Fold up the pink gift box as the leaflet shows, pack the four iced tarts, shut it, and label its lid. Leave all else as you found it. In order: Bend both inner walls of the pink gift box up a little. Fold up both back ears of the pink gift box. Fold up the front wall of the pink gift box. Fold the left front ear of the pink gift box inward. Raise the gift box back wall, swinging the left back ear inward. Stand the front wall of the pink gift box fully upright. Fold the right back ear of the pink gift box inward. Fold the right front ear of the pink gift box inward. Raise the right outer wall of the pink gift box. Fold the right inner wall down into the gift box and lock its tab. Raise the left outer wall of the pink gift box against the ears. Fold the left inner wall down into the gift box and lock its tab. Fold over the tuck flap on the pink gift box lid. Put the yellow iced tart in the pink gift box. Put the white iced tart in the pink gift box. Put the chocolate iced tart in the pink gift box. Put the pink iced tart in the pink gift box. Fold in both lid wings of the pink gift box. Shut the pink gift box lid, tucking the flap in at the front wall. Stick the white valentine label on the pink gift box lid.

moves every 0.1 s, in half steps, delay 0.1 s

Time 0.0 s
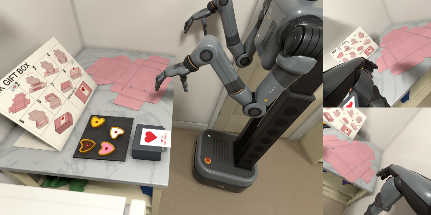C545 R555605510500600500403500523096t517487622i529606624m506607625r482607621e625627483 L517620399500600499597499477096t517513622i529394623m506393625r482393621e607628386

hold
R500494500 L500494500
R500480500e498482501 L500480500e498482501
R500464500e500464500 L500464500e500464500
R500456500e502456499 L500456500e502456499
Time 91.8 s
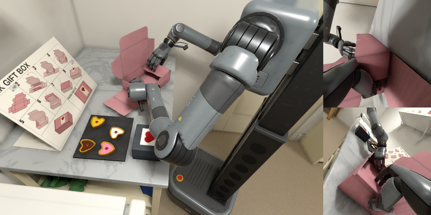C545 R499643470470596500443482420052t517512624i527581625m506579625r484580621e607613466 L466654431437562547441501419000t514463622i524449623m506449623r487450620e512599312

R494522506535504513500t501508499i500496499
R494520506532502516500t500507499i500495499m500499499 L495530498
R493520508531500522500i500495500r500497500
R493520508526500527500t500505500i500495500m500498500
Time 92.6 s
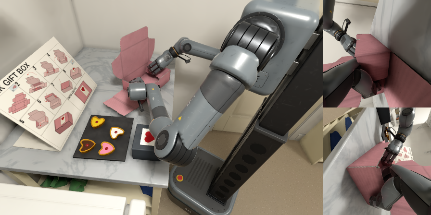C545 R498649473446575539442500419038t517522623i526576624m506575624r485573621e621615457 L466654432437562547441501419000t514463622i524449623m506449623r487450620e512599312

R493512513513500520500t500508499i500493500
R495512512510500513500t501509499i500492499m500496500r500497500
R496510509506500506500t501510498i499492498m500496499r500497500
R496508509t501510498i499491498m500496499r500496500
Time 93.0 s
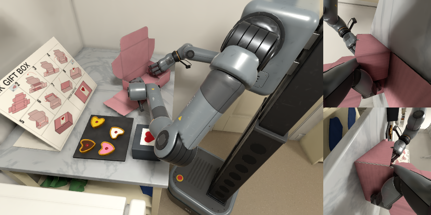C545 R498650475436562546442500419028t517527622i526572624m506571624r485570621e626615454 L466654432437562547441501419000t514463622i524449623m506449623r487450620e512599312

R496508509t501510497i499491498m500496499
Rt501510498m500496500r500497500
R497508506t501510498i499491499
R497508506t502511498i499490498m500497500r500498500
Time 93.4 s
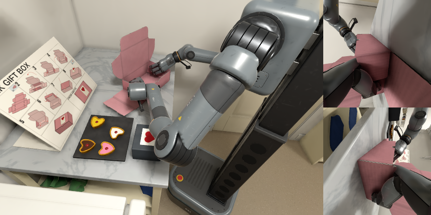C545 R498650476435561546442500419019t516532622i526569624m506566623r486566621e627614455 L466654432437562547441501419000t514463622i524449623m506449623r487450620e512599312

Rt502512497i499488498m500497500r500498500
Rt502514496i499487497m500496499r500497500
Rt502515495i499486496m500495498
Rt503517495i499485496r500498500
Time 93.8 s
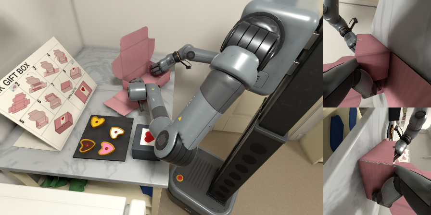C545 R498650476436561547442500419016t516533622i525567624m506564624r486563621e627614455 L466654432437562547441501419000t514463622i524449623m506449623r487450620e512599312

Rt503518494m500495498r500498500
R495508507t504519494i499485496
Rt504520493i499484495m500494498 L495528498t503486495i499507497m500503498r500501499
L496526500t500501500i500501500m500501500r500501500
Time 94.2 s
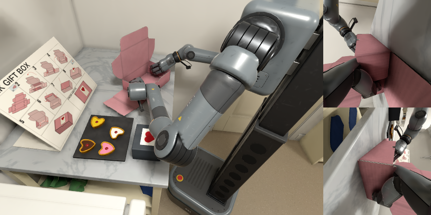C545 R499651476436561547441500419015t515534622i525566624m506563623r486561621e627614455 L466654432437562547441501419000t514463622i524449623m506449623r487450620e512599312

Rt504522492i499483494m500493498r500499500 L497520502501498502500i500499500m500499500r500499500
R494508506 L496514500t500501500i500498500m500498500r500498500
Rt505524491i499482494 L496506500i500499500m500499500r500499500
L497498502502498503500t501500500i500499500m500499500r500498500
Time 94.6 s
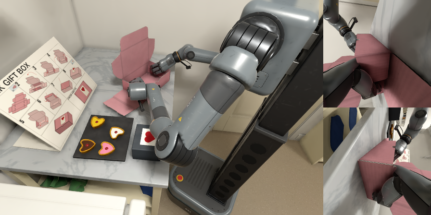C545 R498651476436561547441500419013t515534622i525566624m506562623r486560621e627615454 L466654432437563546442501419001t513466622i524448624m506448623r487449620e513600313

Rt506525490i499481494m500492497 L498490501t501505500i501493500m500492500r499492500
L499480498t502508501i501491501m500490501r499489500
L499480498t503508501i501491501m500490501
L500490500t503506501r499494501
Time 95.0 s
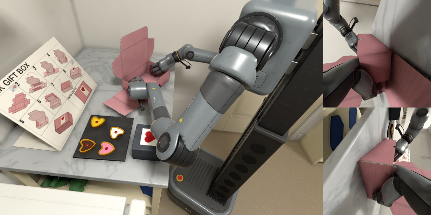C545 R498651477436561547441500419012t515535622i525565624m506562623r486560621e627615455 L466652431436562545442500418011t515470623i525442624m506442623r486442620e514600311

Lt503504500i500497500
L498502501t502502500
Lt501500500
hold
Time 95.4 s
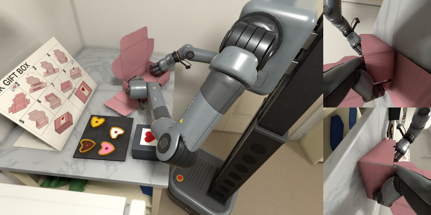C545 R498651477436561547441500419012t515535622i525565625m506562623r486560621e627614455 L466650431436561546442501418023t518476623i525437624m506436624r486436621e514599311

Lt500498500
L503502501t499497500
Lt499497500
L500500500t499497500
Lt499497500
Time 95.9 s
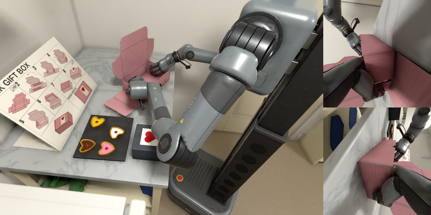C545 R498651477436561547442500419012t515535622i525565625m506562623r486560621e627614455 L466651431436561546442500418022t518475624i525436624m506436624r486436621e514600311

Rt508525490m500491496 Lt499497500
Rt507522492i499485495m500492497 L498496501t499500500i500497500m500497500r500497500
R499518503t507517494i499488496m500494497 L495468496495500496500
R499528503t506513496i499490497m500495498 L491438491491500489500t500503500i500497500m500497500r500496500
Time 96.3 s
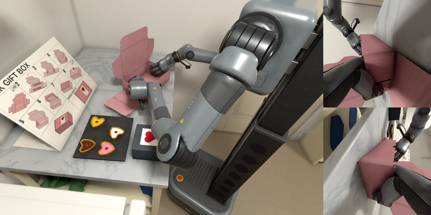C545 R498651477436561547442500419012t515535622i525565625m506562623r486560621e627614455 L466650431436561546442501418021t517473624i525436624m506436624r486436621e514599310

R501538502t506510497i500492497m500496498 L487432489489500485500t500504499i500497500m500497500r500497500e457456485
R501544502t503510497i499493498m500498500 L487442489489500484500t500504500e459456488
R502548503t503510497m500499500 L487452489488500482500t500504500i500496500m500496500r500496500e458454491
R502550503t502509498i500497500m500500501 L487462489487500480500t500502500
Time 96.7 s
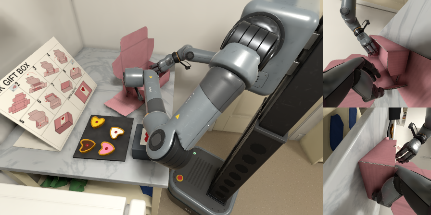C545 R498652476436561547441500419012t515533622i525562623m506560623r486560621e626614455 L465637427442570541443500418028t516477623i525432624m506432624r486432621e506591307

Rt503508498 L484478488482500480500t500502500i500495500m500495500r500495500
R498544501t503507498m500501500 L481492483478500480500i500497500m500497500r500498500
Rm500501500 L476502477475498480500t500504500i500495500m500495500r500495500
L473504472475498480500t500502500i500498500m500498500r500498500
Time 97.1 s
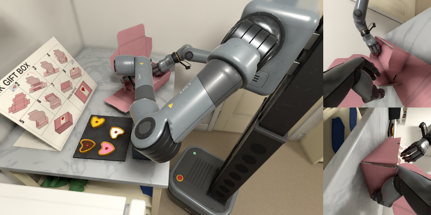C545 R498653477439564546441501420010t514533622i525559624m506560624r486560621e625615455 L463631423452582531443498418035t516479624i526427625m506427624r485427621e498581307

Rt503507499i500501500 L471506468475498480500t500505500i500495500m500495500r500495500
L467508466473498481500t500502500i500498500m500498500r500498500
Rt503506499 L464510460473498481500t500506500i501495500m500494500r499494500
L464514460476498481500m500496500r500496500
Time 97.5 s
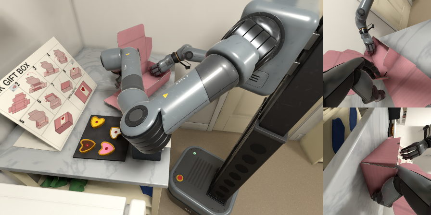C545 R498653476439565546441501420011t514533623i525560624m506561623r486560621e625615455 L458632415464592514443491418044t516483624i526423625m506423624r485423621e493575310

L475510475486498487500
hold
L494502506497500499500
L497504506
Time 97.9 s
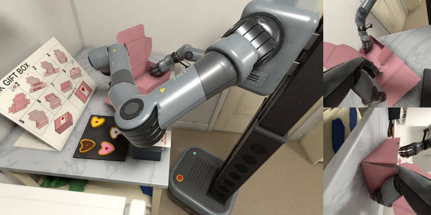C545 R498653476439565546441501419012t515533623i525560624m506561623r486560621e625615455 L454633408472596504443487419051t516487624i527420625m506419624r484419621e490573311

hold
R496504505500500500500 L494504506
hold
Rt502506498i500498499m500499500r500498500
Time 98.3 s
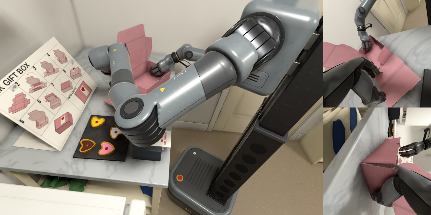C545 R499653476442568545440502420011t516534623i525561624m506561623r486560621e624615455 L455634408472596503443486419052t516487624i527420625m506419624r484419621e490573311

Rr500497499
Rt500506499
Rt500505499r500496499
R500512500i500499500r500497499
